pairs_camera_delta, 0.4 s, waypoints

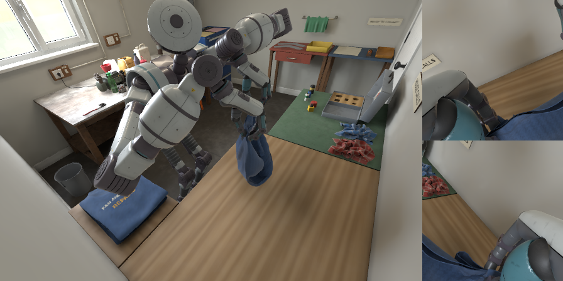R 123 -25 672, 8 78 63, 97 8 -23, 3, tips 22 48 151, 30 71 153, 6 71 153. L 182 -154 825, 7 77 63, -93 -18 33, 5, tips 21 -47 151, 30 -72 153, 6 -74 153. Base. Camera 797, -8 -77 -63

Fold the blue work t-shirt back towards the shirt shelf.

R: position x=-12 y=+0 z=-26 rotation rx=-0.2 ry=-5.4 rz=-4.4 grip=-3 thumb thumb_x=+1 thumb_y=+8 thumb_z=-3 index index_x=+0 index_y=-6 index_z=-2 middle middle_x=+0 middle_y=-1 middle_z=+0 | L: position x=-37 y=-2 z=-21 rotation rx=-0.3 ry=-5.7 rz=-4.7 grip=-5 thumb thumb_x=+2 thumb_y=-9 thumb_z=-3 index index_x=+0 index_y=+5 index_z=-2 middle middle_x=+0 middle_y=+2 middle_z=-1
